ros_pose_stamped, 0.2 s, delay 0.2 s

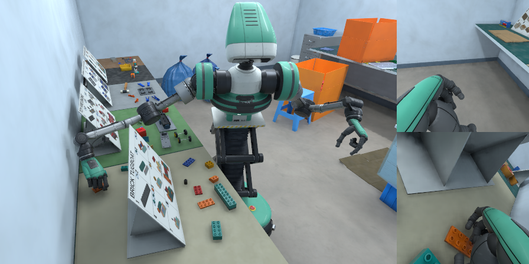R 403 -674 6, 7 -8 -99, 73 68 -1, 30, tips 16 16 107, 16 78 108, 7 43 74, -10 40 66, -21 39 59. L 375 395 153, 26 -56 -79, -91 -42 0, 33, tips 15 -14 124, 15 -79 125, 7 -44 74, -10 -41 66, -21 -39 59. Base. Camera 1203 -288 754, -86 4 -51, 5 100 0
right_pose: {position: {x: 0.4025, y: -0.6738, z: 0.0055}, orientation: {x: 0.400, y: 0.915, z: -0.025, w: 0.048}}
right_gripper: {position: 0.0297}
right_thumb: {thumb_x: 0.0156, thumb_y: 0.0158, thumb_z: 0.1069}
right_index: {index_x: 0.0161, index_y: 0.0777, index_z: 0.1078}
right_middle: {middle_x: 0.0066, middle_y: 0.0433, middle_z: 0.0738}
right_ring: {ring_x: -0.0098, ring_y: 0.0401, ring_z: 0.0658}
right_little: {little_x: -0.0214, little_y: 0.0388, little_z: 0.0595}
left_pose: {position: {x: 0.3748, y: 0.3947, z: 0.1529}, orientation: {x: 0.796, y: -0.510, z: 0.274, w: 0.176}}
left_gripper: {position: 0.0327}
left_thumb: {thumb_x: 0.0150, thumb_y: -0.0138, thumb_z: 0.1244}
left_index: {index_x: 0.0151, index_y: -0.0792, index_z: 0.1251}
left_middle: {middle_x: 0.0066, middle_y: -0.0439, middle_z: 0.0740}
left_ring: {ring_x: -0.0099, ring_y: -0.0406, ring_z: 0.0657}
left_little: {little_x: -0.0215, little_y: -0.0394, little_z: 0.0592}
base: {forward: 0.0000, left: 0.0000, turn_left: 0.000}

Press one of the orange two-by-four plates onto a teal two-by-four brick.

right_pose: {position: {x: 0.4025, y: -0.6740, z: -0.0004}, orientation: {x: 0.400, y: 0.915, z: -0.025, w: 0.048}}
right_gripper: {position: 0.0299}
right_thumb: {thumb_x: 0.0155, thumb_y: 0.0156, thumb_z: 0.1068}
right_index: {index_x: 0.0153, index_y: 0.0784, index_z: 0.1072}
right_middle: {middle_x: 0.0066, middle_y: 0.0433, middle_z: 0.0739}
right_ring: {ring_x: -0.0098, ring_y: 0.0401, ring_z: 0.0659}
right_little: {little_x: -0.0212, little_y: 0.0388, little_z: 0.0596}
left_pose: {position: {x: 0.3748, y: 0.3948, z: 0.1529}, orientation: {x: 0.796, y: -0.509, z: 0.274, w: 0.176}}
left_gripper: {position: 0.0329}
left_thumb: {thumb_x: 0.0149, thumb_y: -0.0139, thumb_z: 0.1244}
left_index: {index_x: 0.0152, index_y: -0.0791, index_z: 0.1251}
left_middle: {middle_x: 0.0066, middle_y: -0.0439, middle_z: 0.0741}
left_ring: {ring_x: -0.0099, ring_y: -0.0406, ring_z: 0.0658}
left_little: {little_x: -0.0217, little_y: -0.0394, little_z: 0.0596}
base: {forward: 0.0000, left: -0.0001, turn_left: 0.001}
